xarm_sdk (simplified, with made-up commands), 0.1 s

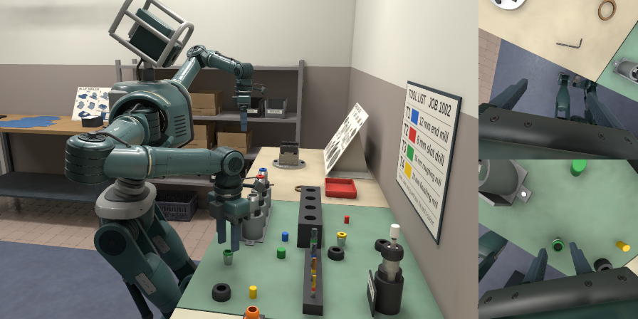R 281 -400 60, 0 0 -100, 62 -79 0, 42. L 341 239 231, 0 0 -100, 0 -100 0, 110. Base. Camera 286 -1251 512, 2 96 -27, 100 -3 0
right.set_servo_cartesian([281.2, -399.5, 59.6, -179.9, -0.1, 38.3])
right.set_gripper_position(324)
left.set_servo_cartesian([340.9, 239.4, 230.9, 180.0, 0.0, 0.1])
left.set_gripper_position(850)
base.move(0.0, 0.0, 0.0)

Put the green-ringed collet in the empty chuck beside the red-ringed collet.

right.set_servo_cartesian([281.1, -399.6, 56.2, -179.9, 0.0, 38.2])
left.set_servo_cartesian([341.0, 239.5, 230.8, 180.0, 0.0, 0.1])
base.move(-0.2, -0.1, 0.0)
